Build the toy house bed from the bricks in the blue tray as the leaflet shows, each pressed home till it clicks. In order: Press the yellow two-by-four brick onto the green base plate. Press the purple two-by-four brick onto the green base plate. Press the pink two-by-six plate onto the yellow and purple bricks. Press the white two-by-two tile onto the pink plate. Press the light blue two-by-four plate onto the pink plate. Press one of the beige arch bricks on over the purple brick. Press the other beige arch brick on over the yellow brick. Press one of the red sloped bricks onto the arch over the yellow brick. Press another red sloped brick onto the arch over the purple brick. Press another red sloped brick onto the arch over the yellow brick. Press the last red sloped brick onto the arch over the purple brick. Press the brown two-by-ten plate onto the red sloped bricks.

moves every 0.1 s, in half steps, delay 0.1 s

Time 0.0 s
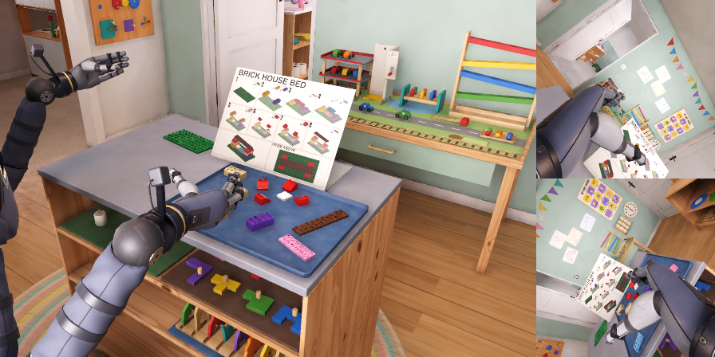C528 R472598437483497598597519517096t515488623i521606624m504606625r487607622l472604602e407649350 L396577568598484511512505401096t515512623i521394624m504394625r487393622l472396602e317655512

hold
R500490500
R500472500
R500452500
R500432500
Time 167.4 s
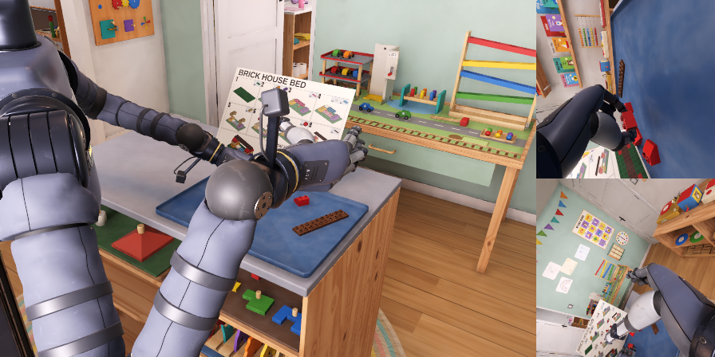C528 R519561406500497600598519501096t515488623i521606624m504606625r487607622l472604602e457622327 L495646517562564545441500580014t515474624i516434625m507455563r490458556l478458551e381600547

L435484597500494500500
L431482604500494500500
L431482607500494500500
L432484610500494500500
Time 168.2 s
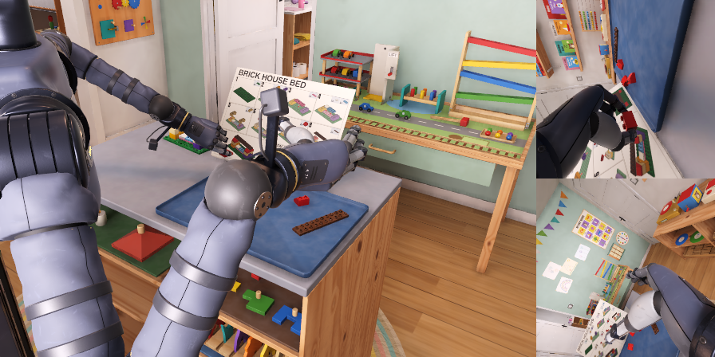C528 R519560406500497600598519501096t515488623i521606624m504606625r487607622l472604602e457622327 L468640558558564550434501575014t515474624i516434625m507455562r490458556l478458551e359566553

L451492577499496502500
Re502500501 L438492596499494502500e476470491
L430492606500494500500
L426490616501492498500
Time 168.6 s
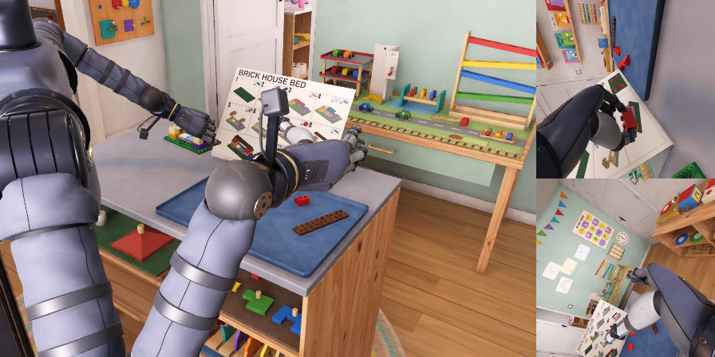C528 R519561406500497600598519501096t515488623i521606624m504606625r487607622l472604602e457622327 L457638576557564552432501573014t515474624i516434625m507455562r490458556l478458551e355558552

L426498613502494501500
L432502610500494500500
L433502608500492500500
L431504607500492500500
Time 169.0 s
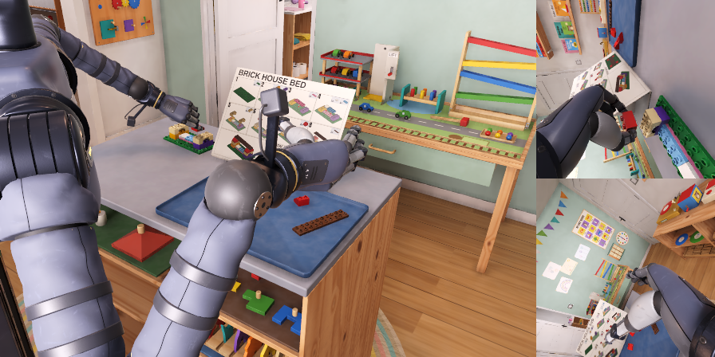C528 R519560406500497600598519501096t515488623i521606624m504606625r487607622l472604602e457622327 L441637601554564555428501570014t515474624i516434625m507455562r490458556l478458551e353556551

L433504605500494500500
L436506601502494501500
L454516574
L475528539500496500500
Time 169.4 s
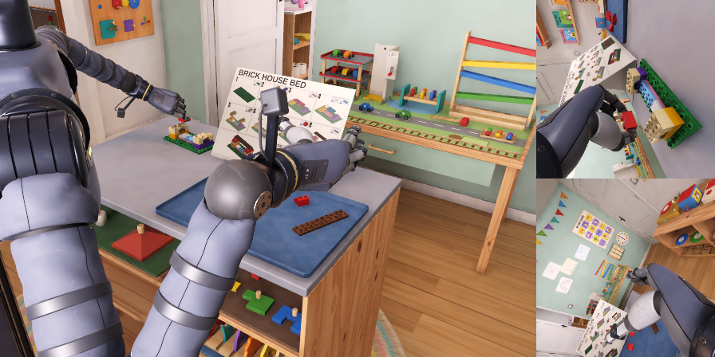C528 R519560406500497600598519501096t515488623i521606624m504606625r487607622l472604602e457622327 L426639624552564557425501567014t515474624i516434625m507455562r490458556l478458551e359566553

L490524515
L496510505
hold
hold
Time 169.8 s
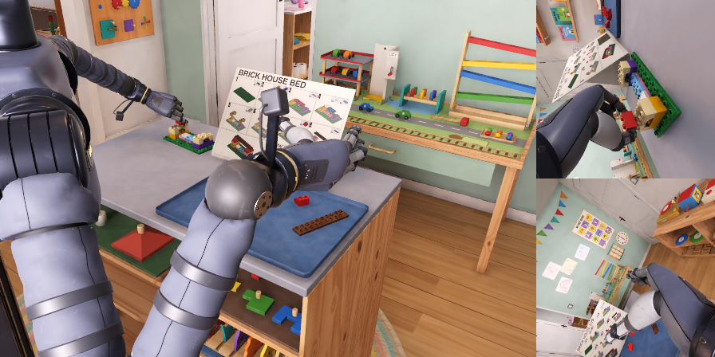C528 R519560406500497600598519501096t515488623i521606624m504606625r487607622l472604602e457622327 L424643626551564557425502566014t515474624i516434625m507455562r490458556l478458551e362569554

L502500501
hold
L502502501501500498500
L500504500
L500506500t503476492r499499500
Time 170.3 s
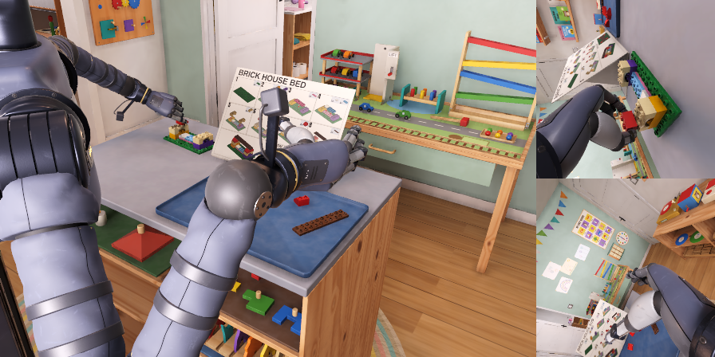C528 R519560406500497600598519501096t515488623i521606624m504606625r487607622l472604602e457622327 L425643627551564558425501566014t515474624i516434625m507455562r490458556l478458551e362569554

L500506500
L500504500
hold
hold
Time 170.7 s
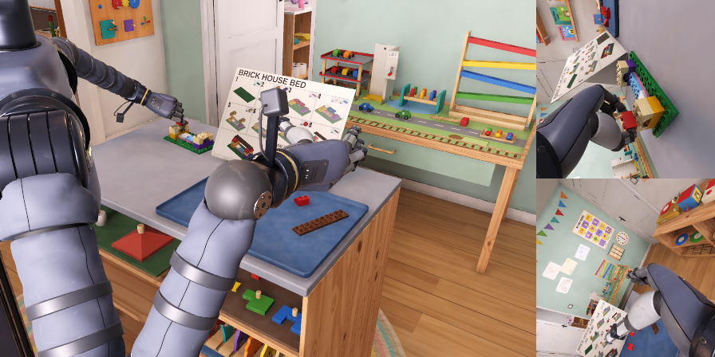C528 R519560406500497600598519501096t515488623i521606624m504606625r487607622l472604602e457622327 L424644627551563558425501566014t515474624i515433625m507455562r490457556l478458551e362570554

L500510500
L500516500
L500522500
L502526501499502502500t506477493i504523492
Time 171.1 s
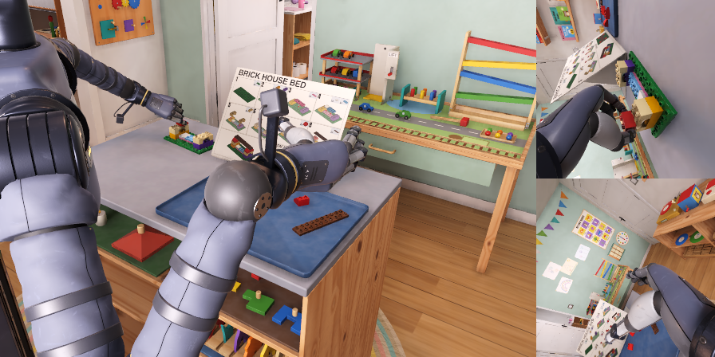C528 R519560406500497600598519501096t515488623i521606624m504606625r487607622l472604602e457622327 L424645627552563558424501566014t513473624i515433625m507455562r490457556l478458551e363571554

L502522501
hold
L503516500
L503510500
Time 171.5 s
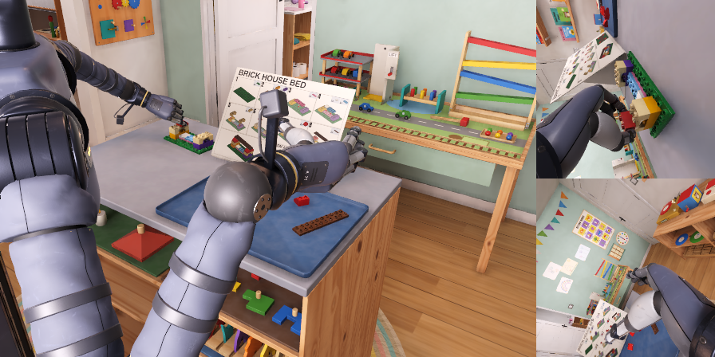C528 R519561405500497600598519501096t515488623i521606624m504606625r487607622l472604602e457622327 L424645627552563558425502566014t513473624i515433625m507455562r490457556l478458551e364573554

L503506500
L501502498
L501502498
hold
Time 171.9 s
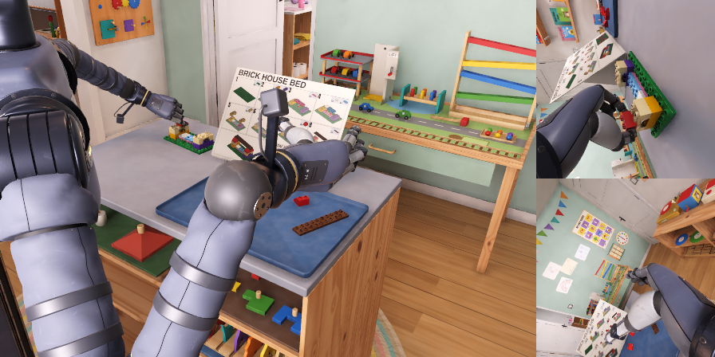C528 R519561406500497600598519501096t515488623i521606624m504606625r487607622l472604602e457623327 L424645627552563558425501566014t515474624i516433625m507455562r490457556l478458551e363571554

hold
L500502500t502488497i501512497
L500500500t499500500i500501500
L500498500t500502500i500499500
L500494500t500502500i500497500
L501476498t500503500i500496500
L508456494500498500500t500508500i500492500m500501503r500501502l500501501
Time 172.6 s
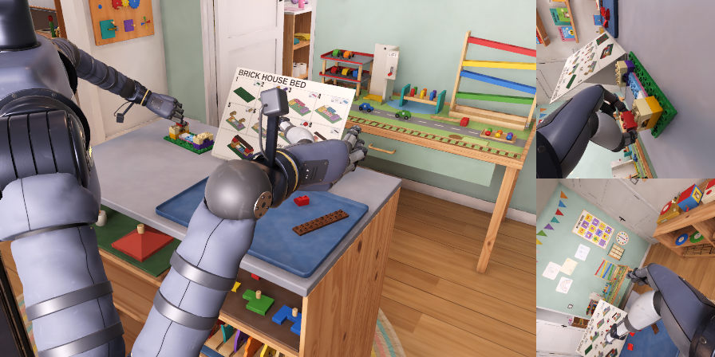C528 R519560406500497600598519501096t515488623i521606624m504606625r487607622l472604602e457622327 L424644627552564557425501566018t515476624i516431625m507455562r490457556l478458551e363571554

L526440472499492502500t500508500m500501507r500500504l501502504
L545434446496486502500i499495500m500501509r500501504l500501503
L566452422496480502500t500502500l501502505
L581480409496476502500m500500505r501503504l500500503
